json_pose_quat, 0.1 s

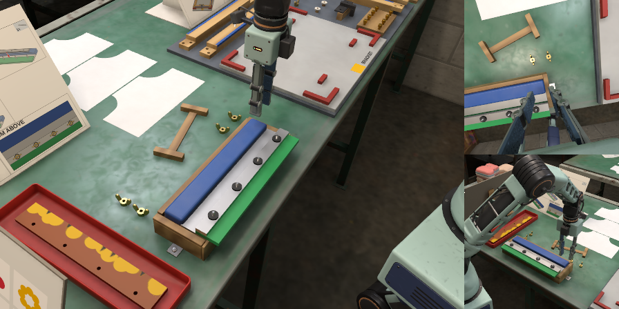R 520 7 944, -1 0 -100, 36 -93 -1, 37. Base. Camera 11 571 1520, 51 -49 -70, -65 -75 5
{"arm": {"position": [0.520, 0.007, 0.944], "rotation": [0.002, -0.983, -0.184, 0.005], "gripper": 0.037}, "base": [0.000, 0.000, 0.000]}

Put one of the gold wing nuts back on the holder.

{"arm": {"position": [0.574, 0.000, 0.940], "rotation": [0.003, -0.951, -0.311, -0.001]}}
